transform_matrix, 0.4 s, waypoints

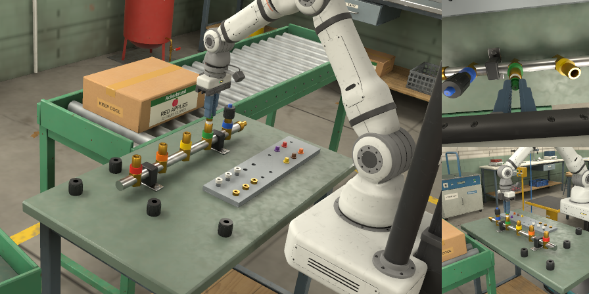R 628 -77 139, 0 0 -100, -6 100 0, 11. Base. Camera -378 1245 866, 52 -73 -45, -77 -63 12
matrix: -0.998 -0.056 0.001 0.628 -0.056 0.998 -0.001 -0.077 -0.001 -0.001 -1.000 0.139; gripper: 0.011
base: 0.000 0.000 0.000

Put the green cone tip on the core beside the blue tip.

matrix: -0.998 -0.056 0.001 0.629 -0.056 0.998 -0.002 -0.077 -0.001 -0.002 -1.000 0.139; gripper: 0.024
